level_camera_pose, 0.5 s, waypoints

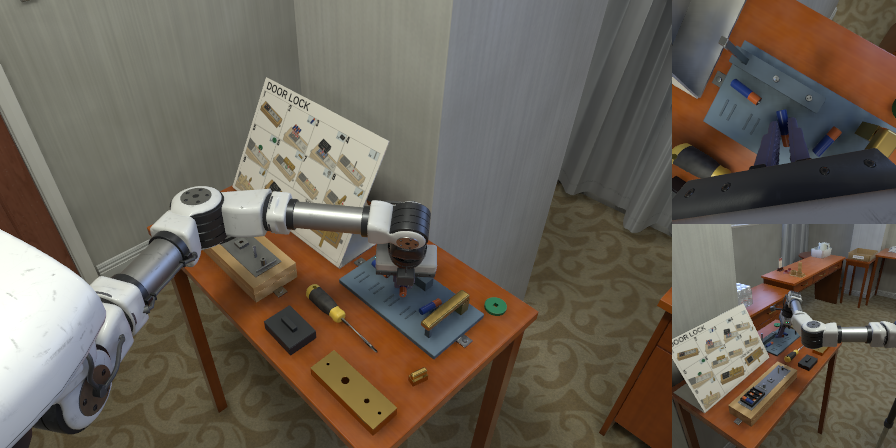R 108 815 762, 2 95 31, 99 1 -10, 13. Base. Camera 865, -2 65 76, 100 4 0
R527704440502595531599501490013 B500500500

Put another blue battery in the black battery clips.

R486691461504594534592509463000
